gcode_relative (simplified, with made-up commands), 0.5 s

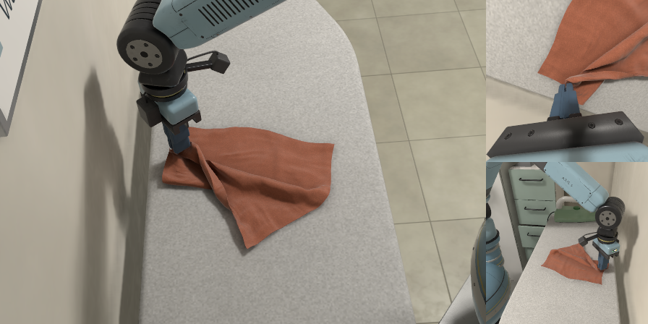R 413 -674 920, -1 0 -100, 26 96 0, 2. Camera 857 -122 1704, -46 -43 -77, -62 78 -7

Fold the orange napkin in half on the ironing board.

G91 G1 X-32.9 Y-23.2 Z-17.4 A-0.1 B-0.3 C-3.8 S21.7
